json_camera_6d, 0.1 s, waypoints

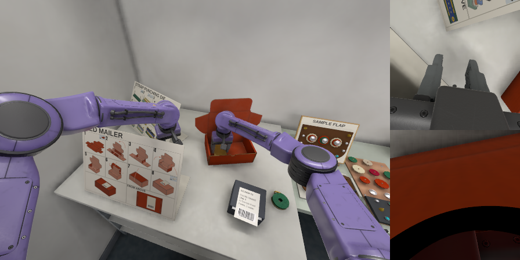R 132 105 794, 0 71 70, 100 -6 6, 67. L -120 56 685, -10 55 83, 93 -25 28, 35. Base. Head -2 42. Camera 632, 0 -74 -67
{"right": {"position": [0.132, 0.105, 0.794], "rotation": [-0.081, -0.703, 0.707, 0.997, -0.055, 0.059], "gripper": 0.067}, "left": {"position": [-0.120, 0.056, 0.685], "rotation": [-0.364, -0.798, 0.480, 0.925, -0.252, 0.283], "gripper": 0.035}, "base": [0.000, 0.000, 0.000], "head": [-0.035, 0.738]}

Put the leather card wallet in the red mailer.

{"right": {"position": [0.132, 0.106, 0.794], "rotation": [-0.085, -0.704, 0.705, 0.996, -0.058, 0.062], "gripper": 0.058}, "left": {"position": [-0.121, 0.056, 0.684], "rotation": [-0.365, -0.798, 0.480, 0.925, -0.252, 0.283], "gripper": 0.035}, "base": [0.000, 0.000, 0.000], "head": [-0.039, 0.739]}
